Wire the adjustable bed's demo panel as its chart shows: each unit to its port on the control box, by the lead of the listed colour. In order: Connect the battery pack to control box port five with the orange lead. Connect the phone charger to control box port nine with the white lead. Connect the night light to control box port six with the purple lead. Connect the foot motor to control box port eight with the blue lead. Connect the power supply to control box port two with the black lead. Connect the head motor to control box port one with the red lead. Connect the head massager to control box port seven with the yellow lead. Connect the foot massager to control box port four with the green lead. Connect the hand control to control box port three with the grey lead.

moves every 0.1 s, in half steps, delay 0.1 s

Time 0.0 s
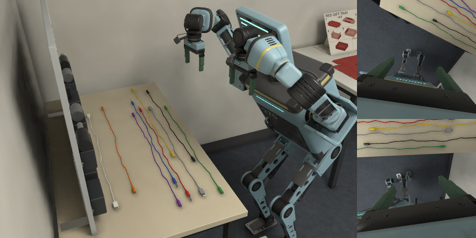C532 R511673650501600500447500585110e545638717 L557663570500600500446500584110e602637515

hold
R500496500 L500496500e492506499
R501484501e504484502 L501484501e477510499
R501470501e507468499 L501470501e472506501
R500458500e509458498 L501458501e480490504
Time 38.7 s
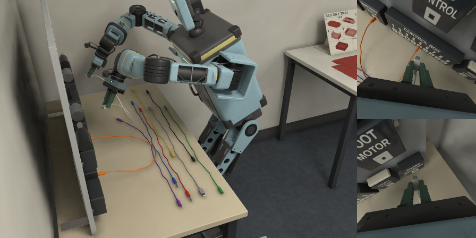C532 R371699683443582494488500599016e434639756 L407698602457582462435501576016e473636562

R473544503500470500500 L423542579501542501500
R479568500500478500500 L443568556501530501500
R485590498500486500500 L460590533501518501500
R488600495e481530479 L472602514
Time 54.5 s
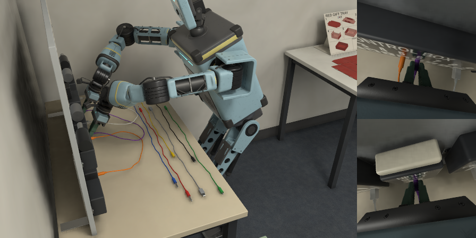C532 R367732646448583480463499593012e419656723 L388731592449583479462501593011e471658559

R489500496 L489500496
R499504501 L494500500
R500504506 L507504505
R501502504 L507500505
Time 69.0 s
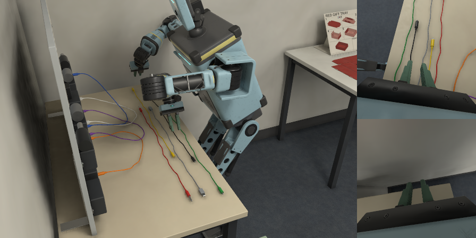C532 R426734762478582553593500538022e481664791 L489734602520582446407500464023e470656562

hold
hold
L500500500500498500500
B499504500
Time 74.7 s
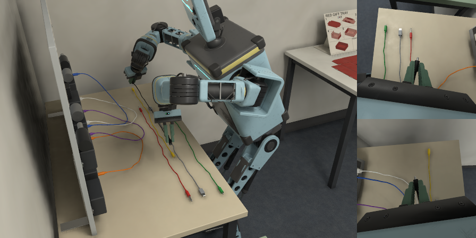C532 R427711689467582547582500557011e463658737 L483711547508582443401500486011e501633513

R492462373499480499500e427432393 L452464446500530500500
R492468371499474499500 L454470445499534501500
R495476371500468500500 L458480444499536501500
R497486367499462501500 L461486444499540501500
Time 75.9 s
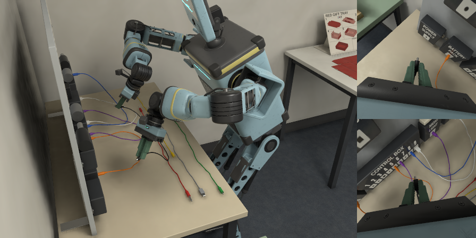C532 R423702601443582507512500599011e439636670 L457703510461582458427500568011e534634485

R471538376499452501500 L450532446500544500500
R464556390499456501500 L446548451500540500500e503526492
R460572407499462501500 L443564457500532500500
R459584429499472501500 L448578466499524501500
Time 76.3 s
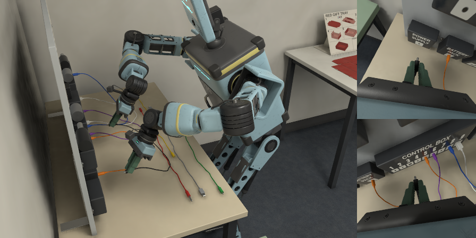C532 R418710574444582488478499597011e440645655 L447710498450582473452500588011e540641481

R462592454499484501500 L459590475500514500500
R465574472499492501500 L464572484501506501500
R468552485 L469550490
R473532494 L478530493
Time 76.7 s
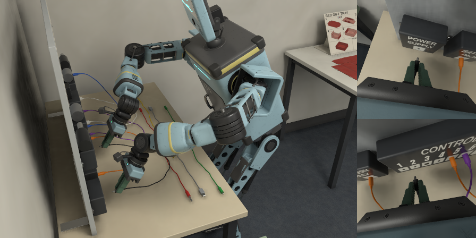C532 R411728562446582480464500593011e441657646 L437727491447582479464500593011e533649482

R483516496 L486516496
R492506499 L494506500
L499502501
hold
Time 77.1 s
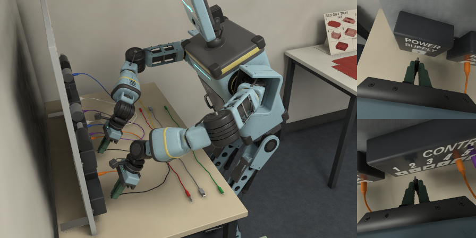C532 R407732560446582479464500593011e442660644 L434731490447582479463500593011e529652483

hold
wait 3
R497500500 L499500499
R493500498 L495500497
R490500498 L493500495
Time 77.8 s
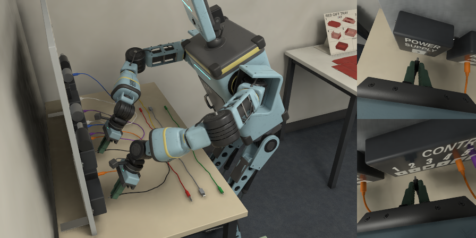C532 R407732561446582479464500593011e442661644 L433731490447582479463500593011e529652483

R489500496 L493498495
R489498496 L493498495
R490498498501498501500 L492500497
R490500498 L492500497
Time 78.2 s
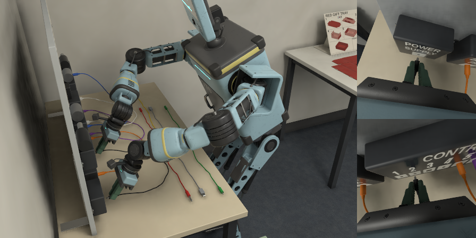C532 R405732560446582479464500593011e442661644 L432731489447582479463500593011e528652484

R490500498 L490500495
R492500497 L489500496
R490498495 L489500496
R488498495 L489500494
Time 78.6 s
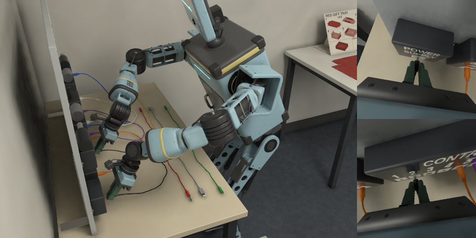C532 R403732560446582479463499593011e443661643 L430731489447582479464500593011e527652485

R485498492 L488500492
R482498492 L485500492
R479498492 L482500492
R478500490 L479500489
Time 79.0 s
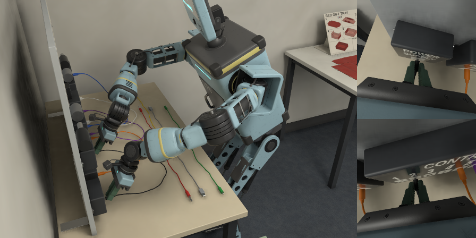C532 R402732559447582480463499593011e443662642 L429731488447583480464500593011e525652486

R475500490 L477500489
R479500492 L479500489
hold
hold
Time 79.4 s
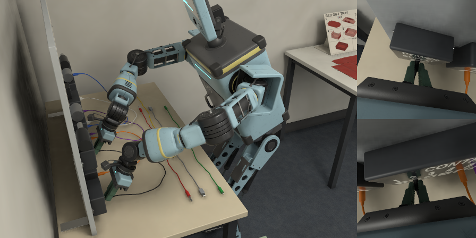C532 R401732559447583480463499593011e444662641 L428731488448583480463500593011e524653486

R486500493497500503511 L488500492498500504511
R490500495 L493500495
R497500497 L497500497
R506502500 L506502498
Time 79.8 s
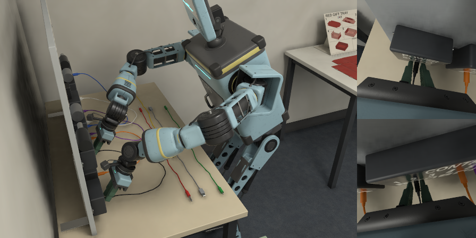C532 R400732559447582480464499593022e443662641 L427731488447582480464500593022e524652486

R507502502 L506502500
R507498505 L507498502
R512486513500504500500 L517486507500496500500
R522474528500508500500 L531474510500490500500
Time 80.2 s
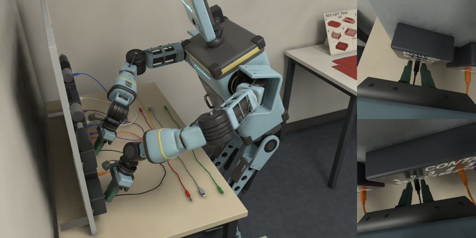C532 R401732559447582479463499593022e443662642 L428731488447582479464500593022e526653485

R536462553500518500500 L553462517500478500500
R546458579499528499500 L572458524500466500500
R548466599499536499500 L578468525500460500500
R544480610500542500500 L576484523499458499500
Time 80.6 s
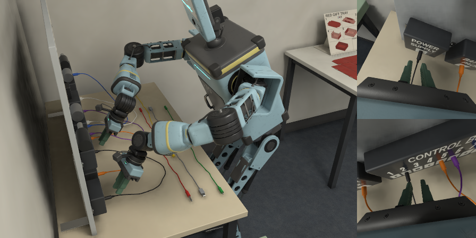C532 R409724570444582486476500597022e440654651 L439723491450582471449500586022e533649482

R540490614501546499500 L572496521500456497500e509488498
R537496617501546499500 L571500520501454499500
R534500617501546499500 L571504523500454500500
R535502618501546499500 L574506523499456499500
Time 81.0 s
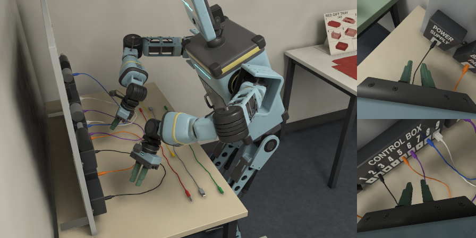C532 R418721595442582504508501600022e437650664 L455721496462582457424499565022e536647481

R532500618501546499500 L571506523500456497500
R532502621501546499500 L572510524501454499500
R532504618501546499500 L572512524501454499500e484504506
R534506620501548499500e506502570 L572514524500454497500
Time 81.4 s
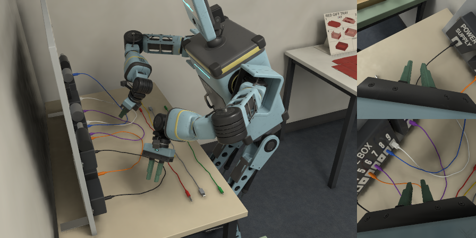C532 R425721620447582523541501591022e437650679 L471722501479582447407499536022e535648482

R534508620501548499500 L572514524499456499500
R533510615500546500500 L571514526500456500500
R535528616500548497500 L569524524501454499500
R530532610501548499500 L562526522500456497500
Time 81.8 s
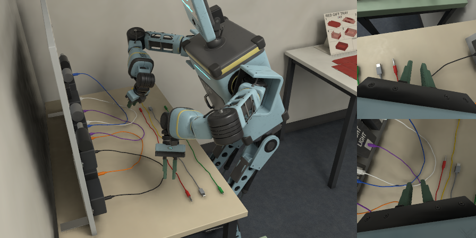C532 R432722646458582540570501572022e439652696 L487725507498582443400499503022e532650482

R525544604501546499500 L557532522500458497500
R518548590500540500500 L547534517500462500500
R512540564500530500500 L533528513500470500500
R506526537500520500500e511506522 L519520507500482500500
